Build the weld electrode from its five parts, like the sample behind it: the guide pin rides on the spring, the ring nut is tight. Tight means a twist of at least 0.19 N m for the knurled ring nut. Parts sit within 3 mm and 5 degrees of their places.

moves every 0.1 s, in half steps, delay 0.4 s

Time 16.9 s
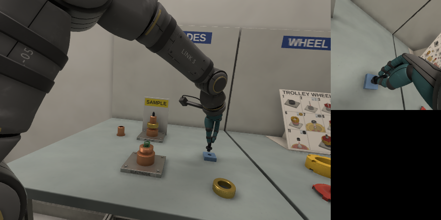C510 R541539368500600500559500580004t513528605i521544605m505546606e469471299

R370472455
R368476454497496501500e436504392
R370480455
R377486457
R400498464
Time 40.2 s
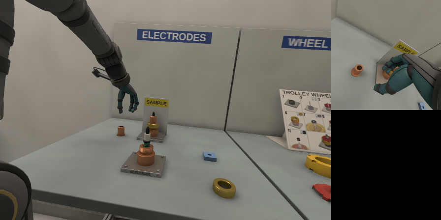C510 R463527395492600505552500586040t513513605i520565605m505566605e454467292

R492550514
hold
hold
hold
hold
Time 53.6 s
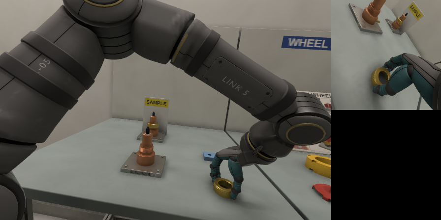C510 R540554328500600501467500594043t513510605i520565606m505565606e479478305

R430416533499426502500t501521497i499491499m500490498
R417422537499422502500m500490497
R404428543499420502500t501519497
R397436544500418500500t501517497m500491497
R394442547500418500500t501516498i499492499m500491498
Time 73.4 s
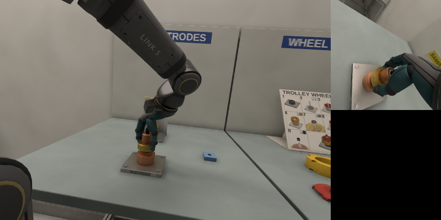C510 R490541350500600499445500584043t512510604i520566605m506566605e457466281

R500498500501634496500t504521496i499486498m500487497
R499498502501634498500t503519496i499488498m500488497e376514555
R499498502499638497500t502516497i498489498m500490497
R499500502499642497500t502513498i498490499m500491498
R500500500499646497500t502512498i499491499m500492498
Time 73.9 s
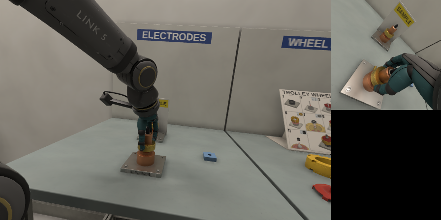C510 R490541350499600500540501592042t513512605i520567606m505567606e446468262

R500500500499646497500t502511499e467518616
R500498500499648497500t502513498m500491498
R499498502498648499500t502516498i498489499m500490498e495530635
R499498502500646500500t502519497i498488498m500489498
R499498502500646500500t502520497
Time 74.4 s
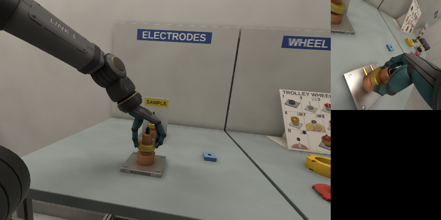C510 R490541350499600500598501519043t513511604i520567606m505567605e425471277

R499500502500646500500t502519497
R501500503499642502500t501518497i499489498m500490497
R502500501499624502500t501517497
R502500501499602502500t501512498i499493499m500494498e546538569
R502498501499568502500t501503500i500498500m500498500
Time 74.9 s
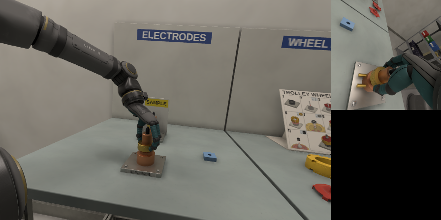C510 R490541349501600501567500425042t513511605i520566606m505566606e423478303

R502498501500540500500t501500500i500501500m500501500
Rt500499500i500502500m500501500
Rt501499500i499502500m500502500
Rt501498500i499502500m500502500
Rt501494500i500505500m500506500
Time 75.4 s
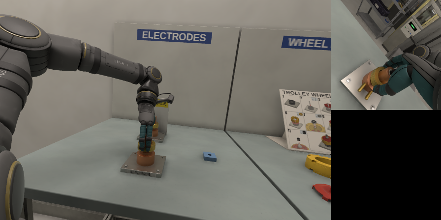C510 R490541350500600499497499400044t513510605i520567606m505567606e431488323

Rt500495500
Rt499498500m500503500
R500500500500484500500i500501500
R500500500500458500500
R500500500500422500500
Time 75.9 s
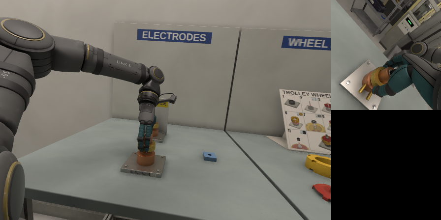C510 R490541350500600500493500400053t514506605i520571606m505571606e432488324

R500498500500390500500e457454422
R502498501500368500500
R502498501500356500500
R502500501500352500500
R500500500498352499500
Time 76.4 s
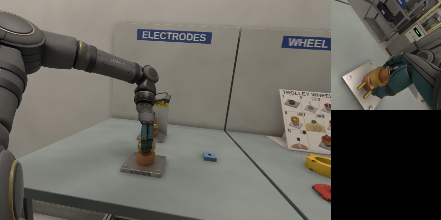C510 R490541350500600500518500402055t513505605i520573606m505573606e429487321

R500502500498354499500
R499504502498354499500
R499504502500354500500
R499502502500354500500
R500500500501356498500
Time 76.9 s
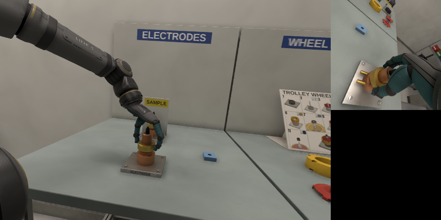C510 R490541350500600501592500462055t513505605i520573606m505573606e424474296

R502500501501360498500
R502500501501364498500
R504502501500366500500
R504502500500366500500
R504502500500362500500e599490516
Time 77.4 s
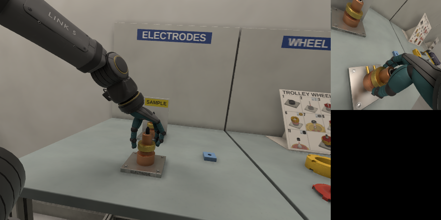C510 R490541350499600500581501559055t513505605i520573606m505573606e429470271

R504502501502358501500
R504500501503354499500
R503498503504352500500
R503496503504352500500
R503498503502352501500
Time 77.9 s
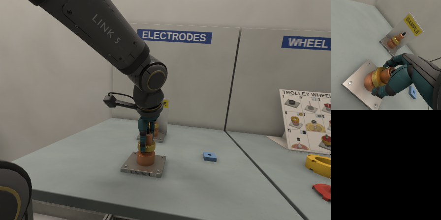C510 R490541349499600498500502600055t513505605i520573606m505573606e451467262

R502500501500352500500
R502502501499354502500
R501502498497354501500
R502502501497360501500
R500500500497376501500e511528549
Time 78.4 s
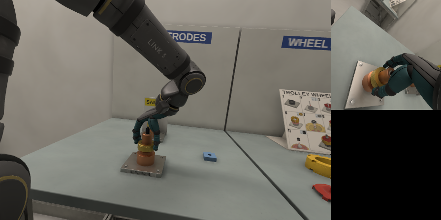C510 R490541350501600500414501552055t513505605i520573606m505573606e458466288

R502500501497400501500t500504500i500497500m500496500
R502500501499434502500t500505500i500496500m500495500e511508511
R502500501500462500500m500495500
Rt500504500i500496500m500495500
Rt500504500i500496500
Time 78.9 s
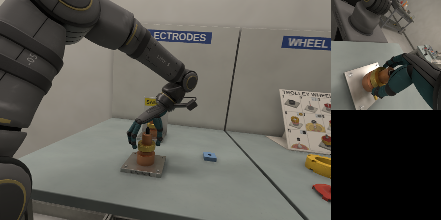C510 R490541350500600500409500459055t513505605i520573606m505573606e460474309

Rt500499500i500496500m500499500
Rt500510499i500496499m500494498
Rt501526495i499488498m500486496
Rt503540487i498481496m499480493
R500498500500520500500i498481496m499480493
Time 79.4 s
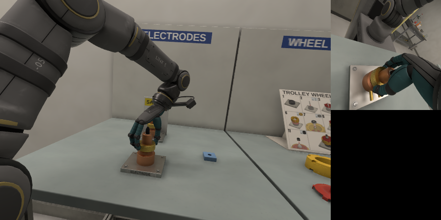C510 R490541350500600500421500439045t513510605i520568606m505568606e461475310

R500498500500546500500i498480496m500479493
R500498500500584500500t503533490i498483497m501482495
R500498500500614500500t502527493i498486498m501485496
R501500498499634502500t501520496i498490499m500489498
R501498498501642503500t501514497i499493499m500491498
R500498500501646503500t502511499i499495500m500493499
R500498500500646500500t503508499i499496500m500494499
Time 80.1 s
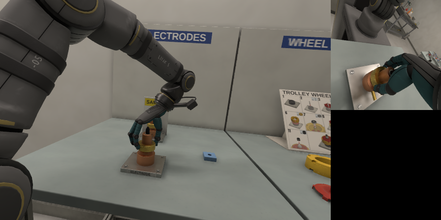C510 R490541350501600500407501463042t513512605i521567605m505566605e462474309

R500498500500648500500
R501500498500648500500t503514498i499494499m500492498
R501500498502648501500t503521496i499490498m500489497
R501500498502646501500t504527494i499487498m500485496
R501498498503644499500t504527494
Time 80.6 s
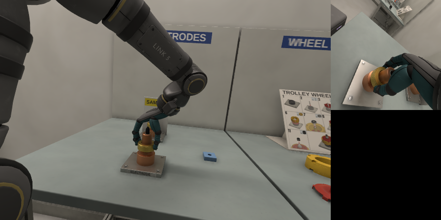C510 R490541350501600500418501557044t512510604i520567606m505567605e459467292

R500498500503640499500t505526494i498487498
R500498500501636496500t505524495
R499498502501634498500t504521496i498488498m500487497
R497498501501634498500t504518497i499490499m500489498
R499498502501638498500t503516497i499491499
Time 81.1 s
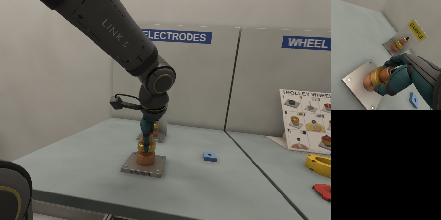C510 R490542350499600499507501600042t512513604i521567605m505567605e452467265

R499498502499642497500t503515498m500490498e414522596
R499500502499646497500t503514498
R499500502499648497500e471518620
R499498502499648497500t503516498m500489498
R499498502498648499500t503519497i498489499m500488497e499530637
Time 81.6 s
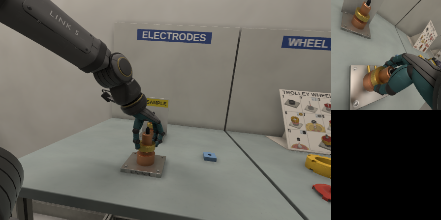C510 R490541349499600500585501553043t513512604i520568605m505568606e431469269

R499498502498646499500t503520496
R499500502498646499500
R501500503499646502500
R501500503499640502500
R502500501499622502500e550550594
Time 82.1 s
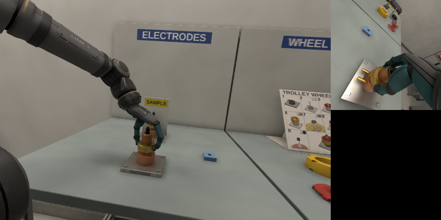C510 R490541349500600501589500455043t513512605i520567605m506567606e424473292

R502500501499596502500t501512498i499494499m500493498
R502498501499564502500t500502500i500499500m500499500
R502498501499536502500t500499500i500501500m500501500
Rt501499500i500502500m500502500
Rt501499500i500502500m500502500
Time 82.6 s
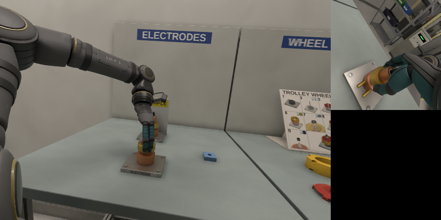C510 R490542350501600500514500401043t514512604i520567606m505567606e428485318

Rt501498500i500503500m500502500
Rt500495500i500505500m500505500
Ri500503500m500504500
R500500500500498500500t499497500
R500500500500478500500
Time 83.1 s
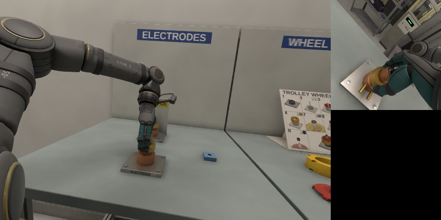C510 R490541350500600500492500400048t513509604i520569606m505569606e432488323

R500500500500450500500t499500500
R502500501500414500500e463466445
R502498501500384500500
R502498501500366500500
R500498500500356500500e475434369
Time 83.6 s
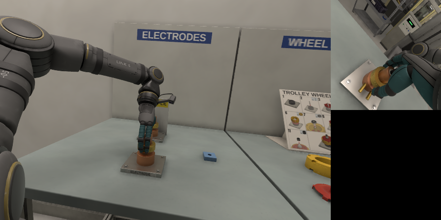C510 R490542350500600500498500400056t513505605i520573606m506573606e432488323

R500500500498354499500
R500502500498352499500
R500504500498352499500
R499504502500354500500
R499502502500354500500
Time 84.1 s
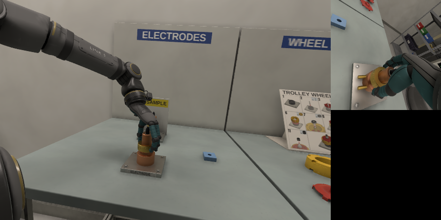C510 R490541350500600501572501431056t512505604i520573606m505573606e424479307

R499500502500354500500
R500500500501358498500
R502500501503362499500
R504500501503366499500
R504502500500366500500
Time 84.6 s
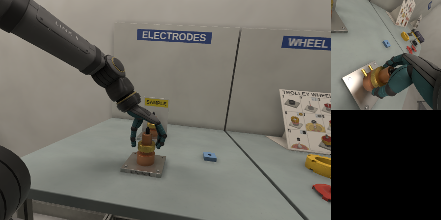C510 R490541350499600500597501526056t512505604i520573606m505573606e426470279

R504502500500364500500
R504502501500360500500e596490524
R504502501503356499500
R503500503503354499500
R504498501504352500500
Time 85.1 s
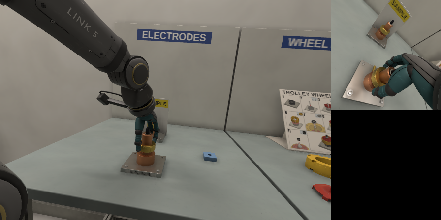C510 R490541349499600500534501594056t512505604i520573606m505573606e443468262

R503496503502352501500
R503498503502352501500
R501500503500352500500
R502502501499354502500
R501502498497354501500
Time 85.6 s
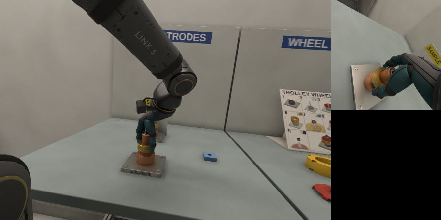C510 R490542349500600499439501579056t512505604i520573606m505573606e458466275

R501502498497362503500
R500500500497380501500e512524541
R502500501499408502500t500505500i500496500m500495500
R502500501500440500500e514504503
R502500501500468500500t500505500i500496500m500495500
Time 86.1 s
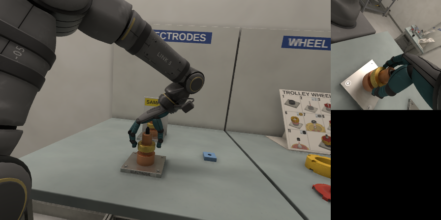C510 R490541350501600501401501489056t512505604i520573606m505573606e459472305

Rt500504500i500496500m500495500
Rt500499500i500496500
Rt500506500m500497499
Rt501523496i499490499m500490497
Rt503537489i499483497m499483494
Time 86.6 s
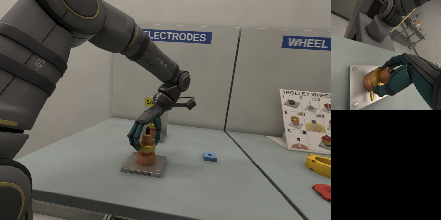C510 R490542350500600500420500440047t513509605i520569606m505568606e461475310

R500498500500502500500t503540486i498481495m499481493
R500498500500524500500t503537488i498480496m499480494
R498498499500552500500t502532490i498483496m500483495
R500498500500588500500t501526494i499487498m500486497
R500498500500614500500t501519497i499491499m500489498
R500500500500630500500t500514498i499494499m500492499
R500500500500638500500t501510499i499495500m500493499
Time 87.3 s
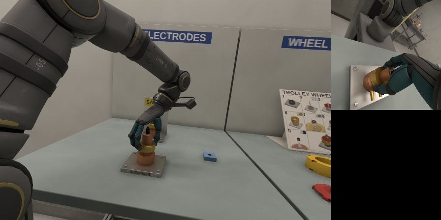C510 R491542350500600500419500441041t513512605i520566605m505566605e461475310

R500500500501640503500t501508499i499496500m500495499
R502498501501640503500t501509499
R502498501501640503500t501513498i499494499m500493498
R500500500500640500500t502520497i499491499m500489498
R500500500500640500500t502525495i499488498m500487497
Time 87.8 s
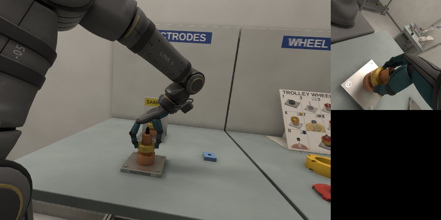C510 R490542350501600500401501512043t512511605i520566605m505566606e461470300

R500500500500638500500
R500498500500638500500t503523495
R500498500501636498500t503520496i498490498m500488497
R500498500501634498500t503518497m500489498
R500498500501632496500t503516498i498491499m499490498
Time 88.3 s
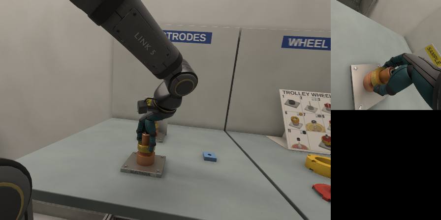C510 R490542350500600499455501589042t512512604i520566606m505567606e456466274

R500498500501634498500
R502498501499636497500t502515498e387520577
R502500501499638497500m500489497
R502500501499640497500
R502500501499640497500e461520614
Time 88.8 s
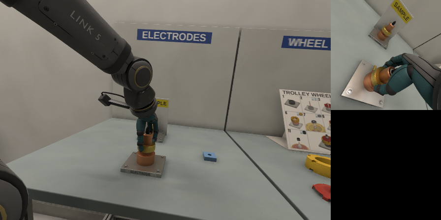C510 R490542350499600500547501589042t512512604i520567605m506568606e441468263

R502498501498642499500t501517497
R500498500498642499500e491528629
R500498500500642500500
R499500497500640500500
R499500497500640500500t507516498
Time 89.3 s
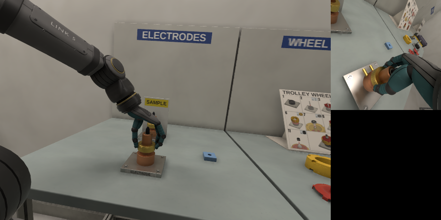C510 R490542350500600501599500513043t513512605i520567606m505567606e424472281

R500500500499628502500t510515498m500491498
R503500503499612502500t513514499i498492499m500492499
R504500506499582502500t514511499i498493499m500495499
R509500505502552501500t514507500i498495499m499497500
R507498505502528501500t512505500i499496499m499497499
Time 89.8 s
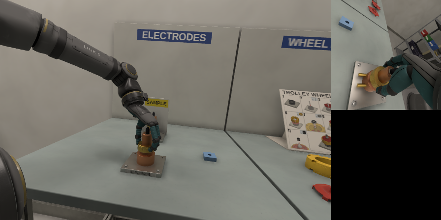C510 R490542349501600500566500425041t505513604i521567606m506566605e423480307

Rt510508499i499494499
Rt512515498i499492499m500493498
Rt512522496i498488498m500489497
R506498502t512527494i498485498m500487497
Rt512526494
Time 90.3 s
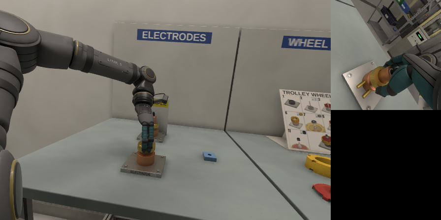C510 R490542349500600499517499401043t507511604i520567605m505566605e428487320

Rt508517498i499490499m500492499
Rt502504500i500498500m500498500
Rt500499500i500501500m500501500
Rt500498500i500502500m500502500
Rt501498500i500502500m500502500
Rt501498500i500502500m500502500
Rt502495500i500505500m500505500
Rt503495500i500504500m500506499
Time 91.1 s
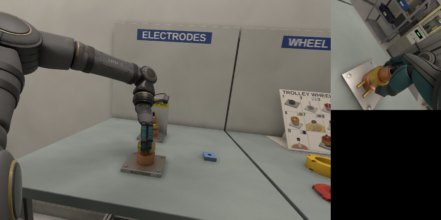C510 R490542350500600500514500401044t508511604i520568605m505566606e428487321

Rt504497501i500502500m500504500
Rt503499500m500501500
R502492501t502497500i500503500m500503500
R502466501
R500438500e510480485
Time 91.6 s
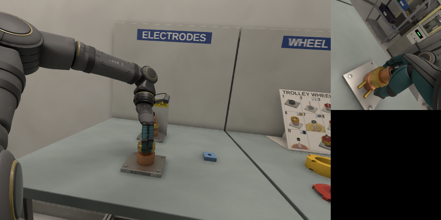C510 R490542350500600500514500401054t509506604i520573605m505572605e428487321

R500410500
R500396496
R495390485
R486396469
R471416446
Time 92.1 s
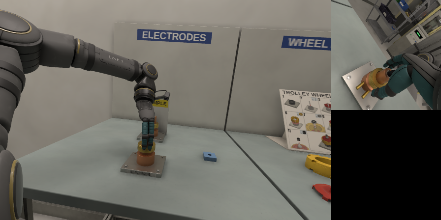C510 R490538350500600500514500401061t512503604i520576605m505576605e429486320

R461438429
R460460425e468470421
R467474436
R480488458
hold
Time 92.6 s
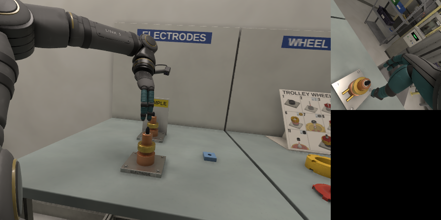C510 R488517346500600501515501401062t512502604i520576605m505576605e430480313

hold
hold
hold
hold
hold
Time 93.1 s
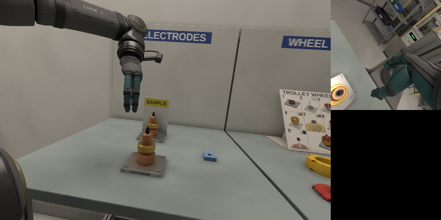C510 R482512334500600501515501401062t512502604i520576605m505576605e425476302

hold
hold
hold
hold
hold
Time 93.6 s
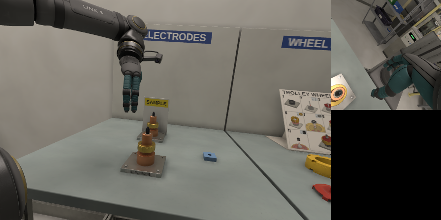C510 R482512334500600500514500401062t512502604i520576605m505576605e424476302

hold
hold
hold
hold
hold
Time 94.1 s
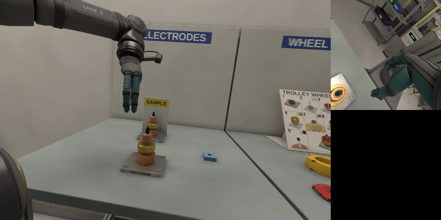C510 R482512334500600500514500401062t512502604i520576605m505576605e424476302

done
